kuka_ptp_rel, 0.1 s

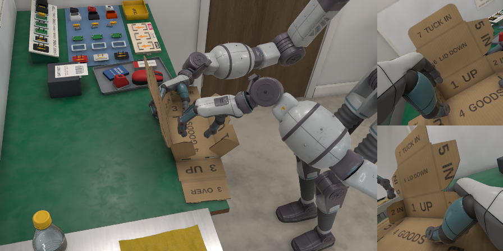R joints 28 21 -11 95 83 -38 -6, 708 -92 821, 14 87 -48, 95 2 31, 61, tips 33 19 153, 30 101 155, 6 100 155. L joints 46 37 -41 122 11 -68 48, 680 87 908, 30 -12 -95, -94 13 -31, 56, tips 22 -20 153, 30 -96 155, 6 -96 155. Torso joints 492. Base. Camera 980 914 1731, -23 -70 -68, -96 26 6

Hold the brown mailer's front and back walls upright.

R: GRIP(65.4)
L: PTP_REL {A1 -0.16, A2 0.03, A3 0.01, A4 0.07, A5 -0.17, A6 0.15, A7 0.10}
